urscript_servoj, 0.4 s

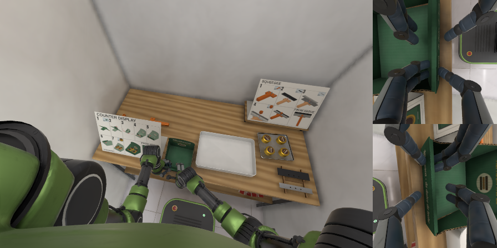R joints -55 -5 80 12 -65 38, 340 120 38, 58 34 -74, 79 1 62, 48, tips 0 -36 146, 12 29 147, -12 30 146. L joints 7 -14 88 7 -100 -22, 340 189 28, 26 -32 -91, -95 11 -31, 13, tips 0 13 143, 12 -17 146, -12 -17 146. Torso joints 830. Base. Head 12 58. Camera 99 16 1002, 52 11 -85, 21 -98 0
servoj([-0.9598, -0.0892, 1.3916, 0.2178, -1.1372, 0.6610]) # right
rq_move(157) # right
set_thumb([0.000, -0.036, 0.146]) # right
set_index([0.012, 0.029, 0.147]) # right
set_middle([-0.012, 0.030, 0.146]) # right
servoj([0.1136, -0.2362, 1.5445, 0.1298, -1.7487, -0.3776]) # left
rq_move(230) # left
set_thumb([0.000, 0.013, 0.143]) # left
set_index([0.012, -0.017, 0.146]) # left
set_middle([-0.012, -0.017, 0.146]) # left
set_torso([0.830])
set_base([0.000, 0.000, 0.0000])
set_head([0.2075, 1.0112])

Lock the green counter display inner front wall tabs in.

servoj([-0.7350, -0.0302, 1.3922, 0.4004, -1.5352, 0.3842]) # right
rq_move(158) # right
set_thumb([0.000, -0.034, 0.146]) # right
set_middle([-0.012, 0.030, 0.147]) # right
servoj([0.1149, -0.2360, 1.5441, 0.1296, -1.7478, -0.3790]) # left
rq_move(255) # left
set_thumb([0.000, -0.004, 0.136]) # left
set_index([0.012, 0.001, 0.139]) # left
set_middle([-0.012, 0.001, 0.138]) # left
set_base([0.000, 0.000, -0.0001])
